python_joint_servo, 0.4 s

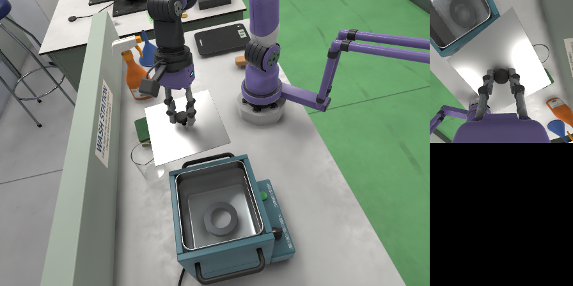R joints 15 -4 101 -24 70 -11, 299 -29 1056, 23 8 -97, 33 -94 1, 26. Camera 543 278 1454, -44 -42 -79, -56 82 -12
arm.servo_j([0.261, -0.078, 1.755, -0.414, 1.229, -0.195])
arm.gripper.move(0.026)

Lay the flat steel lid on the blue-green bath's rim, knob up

arm.servo_j([-0.102, 0.195, 1.435, -0.126, 1.249, -0.056])
arm.gripper.move(0.000)
